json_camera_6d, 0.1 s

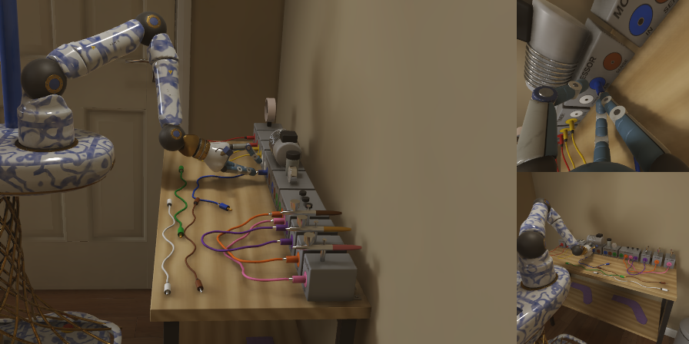R -18 -5 1767, 87 35 34, -45 86 25, 26, tips 0 -32 146, -6 7 150, -19 8 150. Base. Camera 660, 6 -93 -35
{"arm": {"position": [-0.018, -0.005, 1.767], "rotation": [0.206, 0.369, -0.906, -0.446, 0.859, 0.249], "gripper": 0.026, "thumb": [0.000, -0.032, 0.146], "index": [-0.006, 0.007, 0.150], "middle": [-0.019, 0.008, 0.150]}, "base": [0.000, 0.000, 0.000]}

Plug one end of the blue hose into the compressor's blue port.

{"arm": {"position": [-0.017, -0.005, 1.767], "rotation": [0.200, 0.369, -0.908, -0.438, 0.863, 0.254], "gripper": 0.021, "thumb": [0.000, -0.032, 0.146], "index": [-0.019, 0.003, 0.143], "middle": [-0.004, 0.002, 0.144]}, "base": [0.000, 0.000, 0.000]}
